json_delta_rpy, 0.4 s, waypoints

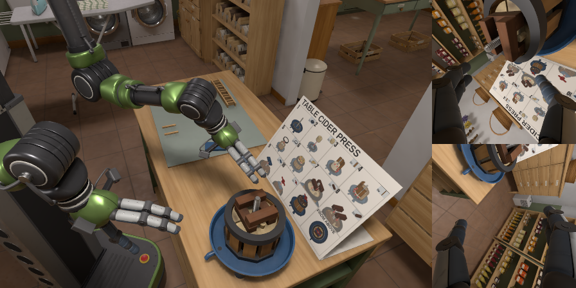R 458 -170 295, 76 10 -64, 63 9 77, 126, tips 0 -75 146, 12 74 147, -12 74 147. L 617 91 241, 73 -34 -59, -18 74 -64, 111, tips 0 64 146, 12 -64 147, -12 -64 147. Base. Camera 639 -407 773, -18 72 -67, 97 25 1

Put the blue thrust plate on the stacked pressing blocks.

{"right": {"thumb": {"thumb_x": 0.0, "thumb_y": 0.1, "thumb_z": 0.0}, "index": {"index_x": 0.0, "index_y": -0.1, "index_z": 0.0}, "middle": {"middle_x": 0.0, "middle_y": -0.1, "middle_z": 0.0}}, "left": {"position": {"x": -11.1, "y": 54.1, "z": -1.6}, "rotation": {"roll": -18.4, "pitch": 0.3, "yaw": 31.3}, "thumb": {"thumb_x": 0.0, "thumb_y": 0.3, "thumb_z": -0.1}, "index": {"index_x": 0.0, "index_y": -0.3, "index_z": -0.1}, "middle": {"middle_x": 0.0, "middle_y": -0.3, "middle_z": -0.1}}, "base": {"forward": -0.1, "left": 0.1, "turn_left": 0.0}}
